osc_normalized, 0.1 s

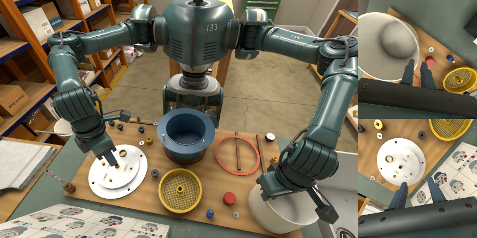R 556 -201 236, 0 1 -100, 65 76 1, 44. L 577 273 179, 0 1 -100, 34 -94 -1, 16. Base. Camera 774 51 676, -67 -12 -74, -16 99 -1

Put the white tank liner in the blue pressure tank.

[0.000, 0.000, 0.000, 0.000, 0.000, 0.000, 0.19, -0.001, -0.003, -0.039, 0.000, 0.000, 0.000, 0.72, 0.000, 0.000, 0.000]
